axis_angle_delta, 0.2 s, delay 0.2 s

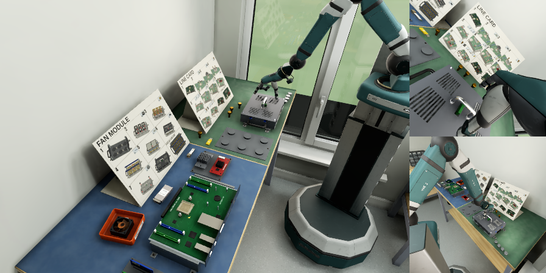R 227 -500 118, -4 -6 -100, 36 -93 4, 70, tips 15 -11 123, 15 106 124, 6 44 77. Base. Camera 1377 136 832, -57 -54 -62, -69 73 0

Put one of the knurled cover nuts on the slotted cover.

position: -1.5 0.0 0.0; rotation: -0.24 0.52 -0.82 1.2; gripper: 5.0; thumb: 0.0 1.7 0.2; index: 0.0 -1.2 0.2; middle: 0.0 0.0 -0.3
base: 0.0 0.0 0.0
